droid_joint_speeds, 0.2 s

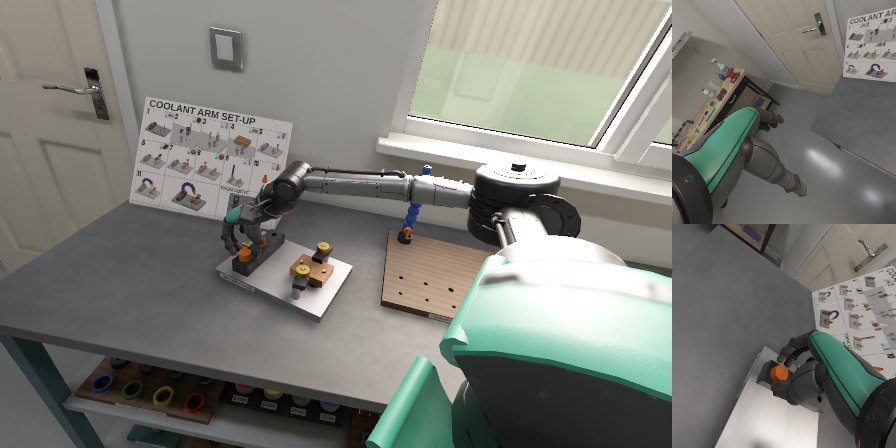R joints 106 80 -108 98 81 -42 11, 553 -400 69, -1 -2 -100, 98 19 -1, 30, tips 15 24 124, 24 69 125, 7 70 125, -10 40 66, -21 39 60. L joints 121 -4 -49 55 50 -112 45, 555 -38 489, 0 0 -100, -100 0 0, 96, tips 15 12 123, 21 -106 124, 4 -106 125, -13 -107 122, -28 -104 102. Torso joints 201. Base. Head -53 26. Camera 134 -74 490, 45 -72 -53, -79 -60 14

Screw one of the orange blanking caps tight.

[-0.25, -0.18, 0.27, -0.64, 1.72, -0.26, -2.71, 0.69, 0.000, 0.000, 0.000, 0.000, 0.000, 0.000, 0.000, 0.000, 0.000, 0.000, 0.000, 0.000, 0.000, 0.000, 0.000, 0.00, 0.00, 0.00, 0.00, 0.00, 0.00, 0.00, 0.00, 0.000, 0.000, 0.000, 0.000, 0.000, 0.000, 0.000, 0.000, 0.000, 0.000, 0.000, 0.000, 0.000, 0.000, 0.000, 0.000, 0.000, 0.000, 0.00, 0.00, 0.00]
